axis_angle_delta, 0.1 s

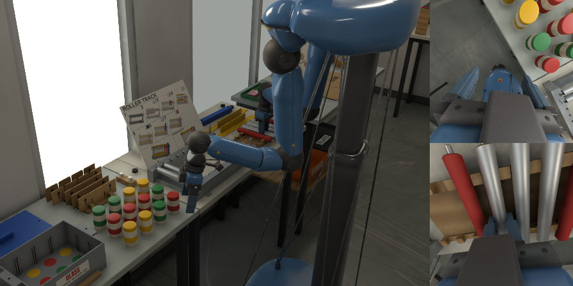R 378 -423 28, 0 0 -100, -12 -99 0, 24. L 302 401 148, 13 11 -99, 64 -77 0, 94. Base. Camera -411 1544 1081, 42 -78 -47, -88 -48 2

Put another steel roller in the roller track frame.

right position: 0.1 0.6 2.4; rotation: -0.52 -0.86 -0.01 0.2; gripper: 0.0
left position: 0.0 0.0 0.0
base: 0.0 0.0 0.0
